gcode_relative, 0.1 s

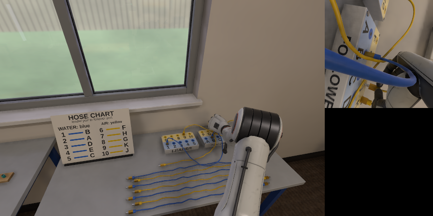R 754 -415 80, 55 -70 -46, 78 62 -1, 0, tips 22 52 156, 26 78 159, 9 65 87, -14 62 78, -32 60 71. Base. Camera 29 139 775, 82 -15 -56, -18 -98 0

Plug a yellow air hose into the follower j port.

G91 G1 X0.0 Y0.3 Z-1.2 A0.0 B0.0 C0.0 S0.4
M100 (thumb) 0.6 2.8 -1.1
M100 (index) 1.6 -2.0 -2.1
M100 (ring) 0.1 -0.4 1.8
